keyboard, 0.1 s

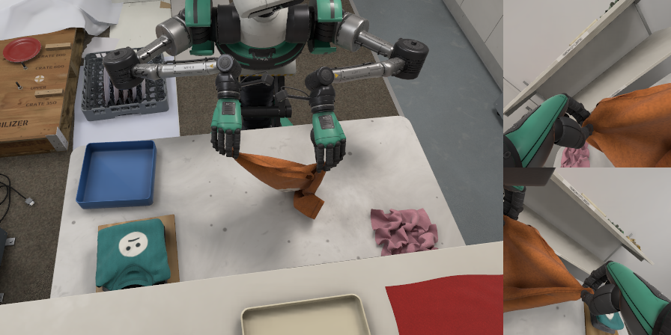R -33 844 583, 0 92 -39, -1 -39 -92, 0, tips 18 48 121, 20 61 126, 4 55 124, -13 52 121, -28 54 109. L 195 844 541, 6 92 -38, -12 39 91, 0, tips 16 -46 121, 21 -60 126, 4 -55 125, -12 -50 122, -27 -53 110. Base. Camera 1093, 1 85 53, 100 -2 0

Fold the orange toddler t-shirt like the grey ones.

R> d2 r12 s1 k2 q1 L> d3 r12 w5 k2 q1
